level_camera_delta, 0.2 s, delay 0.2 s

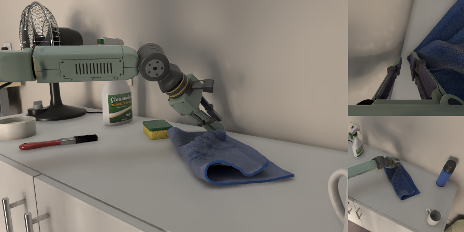R 103 194 816, 62 67 41, -27 67 -69, 21. Camera 236, 0 21 98, 100 2 0

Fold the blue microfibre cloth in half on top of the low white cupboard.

R493462480492495500504
